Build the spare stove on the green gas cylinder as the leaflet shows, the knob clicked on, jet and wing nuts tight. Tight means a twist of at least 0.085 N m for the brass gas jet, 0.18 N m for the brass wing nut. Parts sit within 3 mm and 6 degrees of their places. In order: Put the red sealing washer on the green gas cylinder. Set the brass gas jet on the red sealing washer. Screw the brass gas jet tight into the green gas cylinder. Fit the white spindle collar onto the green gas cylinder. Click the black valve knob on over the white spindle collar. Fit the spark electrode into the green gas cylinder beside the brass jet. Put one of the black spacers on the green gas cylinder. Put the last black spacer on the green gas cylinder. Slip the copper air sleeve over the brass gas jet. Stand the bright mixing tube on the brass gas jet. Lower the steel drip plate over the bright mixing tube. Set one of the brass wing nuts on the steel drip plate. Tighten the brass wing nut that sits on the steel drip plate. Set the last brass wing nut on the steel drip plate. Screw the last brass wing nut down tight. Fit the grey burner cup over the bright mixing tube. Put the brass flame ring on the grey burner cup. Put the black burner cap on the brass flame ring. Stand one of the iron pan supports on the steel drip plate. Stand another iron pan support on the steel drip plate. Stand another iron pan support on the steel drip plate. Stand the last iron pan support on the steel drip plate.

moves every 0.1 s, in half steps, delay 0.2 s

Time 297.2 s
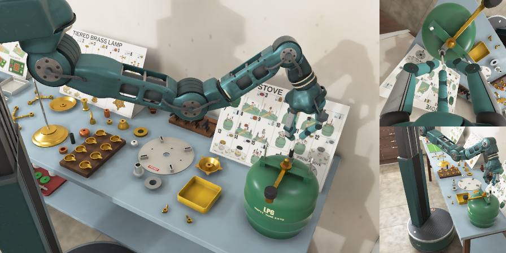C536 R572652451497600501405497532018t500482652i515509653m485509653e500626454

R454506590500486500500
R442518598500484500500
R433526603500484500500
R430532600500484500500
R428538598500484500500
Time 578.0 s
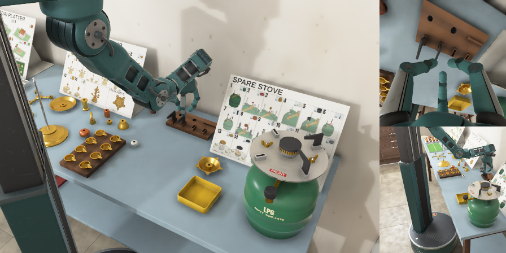C536 R495700549500600499581500441026t500478652i518510652m482511653e471641484

R500500500502498500500
hold
hold
hold
R500514500
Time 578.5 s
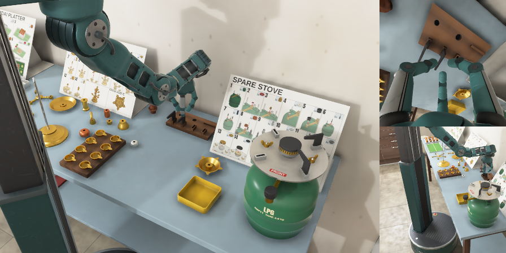C536 R493702551500600500585500448026t500478652i518510652m482511653e471638488

R500526500
R500528500
R500524500
R500522500
R500518500
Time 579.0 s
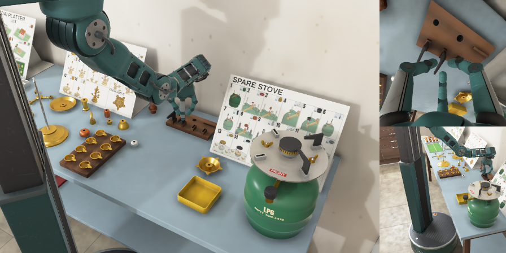C536 R493707551500600500585500448026t500478652i518510652m482511653e472638488

hold
R500502500
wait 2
Rt500502501i498499501m503498500
Rt500504501i496498501m505497500
Rt500504500i496498500
